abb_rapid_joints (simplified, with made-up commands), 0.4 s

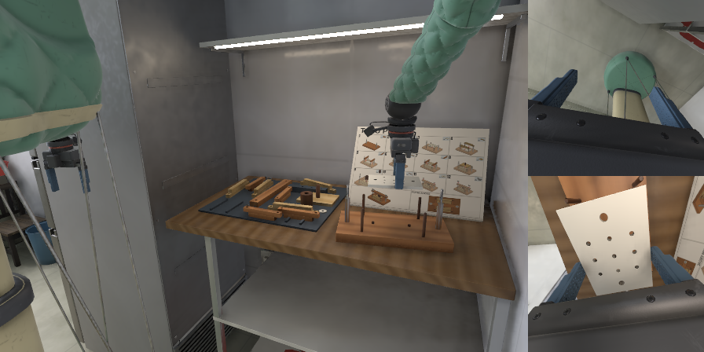R joints 35 87 -68 97 83 -58 -77, 538 -743 971, -1 0 -100, 100 -5 -1, 98. L joints 24 61 -70 139 41 -86 74, 367 228 965, 0 0 -100, 0 -100 0, 110. Torso joints 946. Base. Camera -425 -631 1265, 92 27 -28, 26 -96 -5
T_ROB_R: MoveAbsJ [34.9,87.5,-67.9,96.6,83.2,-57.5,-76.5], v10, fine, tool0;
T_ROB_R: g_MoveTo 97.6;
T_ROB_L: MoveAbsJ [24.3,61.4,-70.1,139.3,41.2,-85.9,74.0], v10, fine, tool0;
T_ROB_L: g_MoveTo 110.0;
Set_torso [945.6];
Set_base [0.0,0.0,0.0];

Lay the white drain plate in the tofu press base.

T_ROB_R: MoveAbsJ [33.1,84.9,-68.7,93.9,81.8,-54.9,-76.5], v100, fine, tool0;
T_ROB_R: g_MoveTo 87.5;
T_ROB_L: MoveAbsJ [24.3,61.4,-70.1,139.3,41.2,-85.9,74.1], v10, fine, tool0;
